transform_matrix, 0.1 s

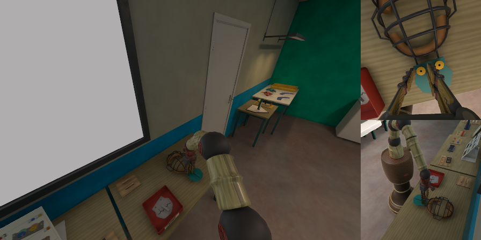R 657 -52 910, 0 0 -100, 28 -96 0, 37. Base. Camera 67 169 1770, 83 -21 -51, -24 -97 0
matrix: 0.959 0.282 0.001 0.657 0.282 -0.959 0.001 -0.052 0.001 -0.001 -1.000 0.910; gripper: 0.037
base: 0.000 0.000 0.000

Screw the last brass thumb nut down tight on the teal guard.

matrix: 0.715 0.699 -0.001 0.657 0.699 -0.715 0.001 -0.052 0.000 -0.001 -1.000 0.913
